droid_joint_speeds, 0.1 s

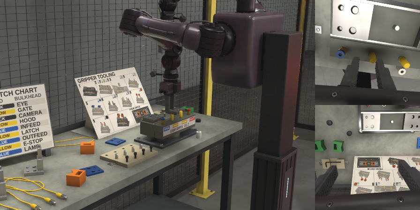R joints 138 18 -128 90 -72 45 148, 517 -122 383, 0 0 -100, -8 100 0, 105. L joints 101 17 -112 111 -68 3 7, 385 27 147, 1 0 -100, 8 -100 0, 28. Torso joints 846. Base. Camera -737 1559 657, 59 -76 -25, -79 -62 1

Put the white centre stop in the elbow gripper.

[-0.04, 0.22, -0.01, 0.68, 0.37, -0.35, -0.56, 0.36, 0.03, 0.82, -0.17, 0.38, 0.04, -0.20, 0.27, 0.75, 0.008, 0.000, 0.000, 0.00]
